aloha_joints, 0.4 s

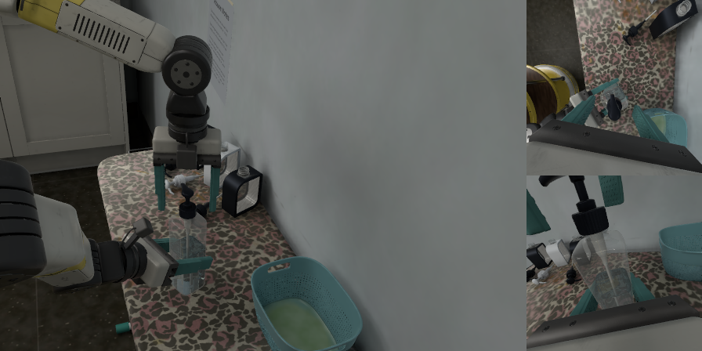R joints 7 71 31 105 3 -52 136, 754 109 805, 84 34 -42, 37 -93 0, 57. L joints 3 52 18 66 -26 67 -88, 737 103 940, 0 1 -100, 95 -30 0, 80. Camera 553 -577 1467, 37 75 -55, 92 -38 9
[0.058, 0.900, 0.323, 1.154, -0.454, 1.174, -1.541, 0.73, 0.125, 1.246, 0.547, 1.826, 0.061, -0.913, 2.371, 0.52]

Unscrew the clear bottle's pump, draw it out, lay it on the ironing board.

[0.060, 0.916, 0.318, 1.167, -0.460, 1.144, -1.534, 0.73, 0.125, 1.247, 0.547, 1.827, 0.060, -0.915, 2.371, 0.48]
